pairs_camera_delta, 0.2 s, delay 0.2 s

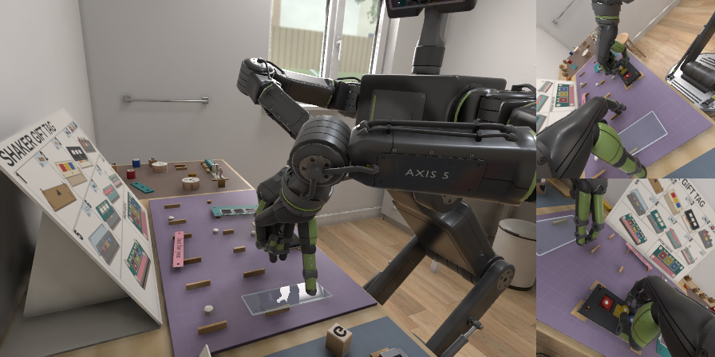R 15 110 704, -5 95 32, -92 8 -39, 5, tips 18 32 106, 19 60 108, 6 44 65, -10 42 57, -22 42 52. L 39 143 491, 0 99 17, 36 16 -92, 96, tips 16 12 123, 24 -106 124, 6 -106 126, -10 -41 66, -21 -39 60. Base. Camera 345, 5 -95 -31

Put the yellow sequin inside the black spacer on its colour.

R: position x=+0 y=+8 z=+2 grip=-5 thumb thumb_x=+1 thumb_y=+6 thumb_z=-3 index index_x=+2 index_y=-8 index_z=-5 middle middle_x=+0 middle_y=+0 middle_z=-1 ring ring_x=+0 ring_y=-1 ring_z=+1 little little_x=+0 little_y=+0 little_z=+0 | L: position x=+0 y=+3 z=+0 grip=-22 thumb thumb_x=-1 thumb_y=-16 thumb_z=+1 index index_x=+0 index_y=+14 index_z=+1 middle middle_x=+0 middle_y=+12 middle_z=-1 ring ring_x=+0 ring_y=+0 ring_z=-1 little little_x=-1 little_y=+0 little_z=-1 | base forward=+0 left=+0 turn_left=+0.0
